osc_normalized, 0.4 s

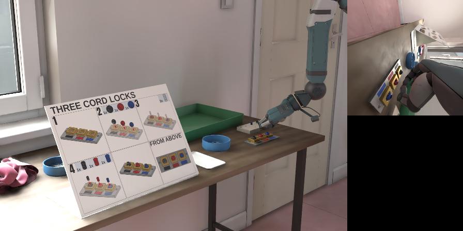R 532 27 44, 52 -45 -72, 68 74 3, 0, tips 18 34 107, 19 53 107, 6 44 71. Base. Camera 551 1752 563, 18 -95 -27, -98 -18 0

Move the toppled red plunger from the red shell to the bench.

[-0.154, -0.285, 0.025, 0.384, 0.169, -0.476, 1.00, 0.000, 0.000, 0.000, 0.000, 0.000, 0.000, 0.000, 0.000, 0.000, 0.000, 0.000, 0.000]
